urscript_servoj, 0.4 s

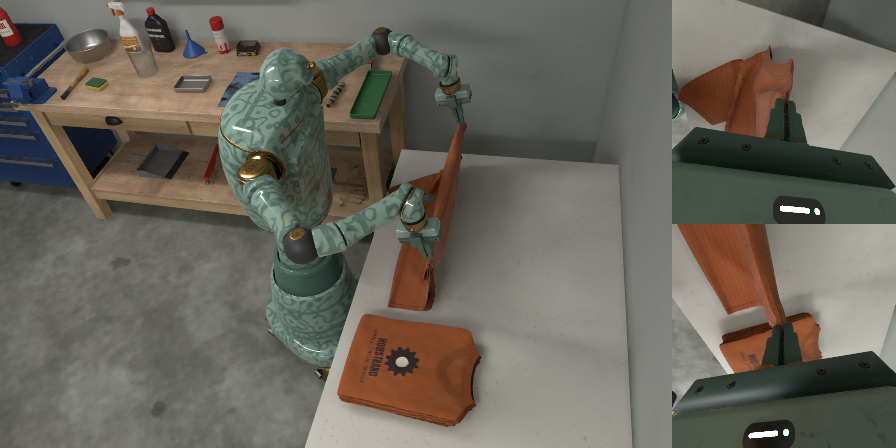R joints 100 52 -89 96 114 -100 -16, 550 -293 260, 23 0 -97, 97 1 23, 4. L joints 105 56 -96 95 116 -96 -23, 548 327 260, 23 0 -97, 97 -2 23, 4. Torso joints 352. Base. Camera 765 -1321 1486, -29 64 -71, 95 28 -14
servoj([1.7419, 0.9143, -1.5593, 1.6732, 1.9959, -1.7508, -0.2782]) # right
rq_move(246) # right
servoj([1.8288, 0.9765, -1.6782, 1.6525, 2.0180, -1.6774, -0.3958]) # left
rq_move(246) # left
set_torso([0.352])
set_base([0.000, 0.000, 0.0000])

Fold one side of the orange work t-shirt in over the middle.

servoj([1.7060, 0.8546, -1.5585, 1.5589, 1.9881, -1.7355, -0.3309]) # right
rq_move(253) # right
servoj([1.7872, 0.9202, -1.6755, 1.5491, 2.0064, -1.6544, -0.4512]) # left
rq_move(254) # left
set_base([0.000, 0.000, 0.0001])
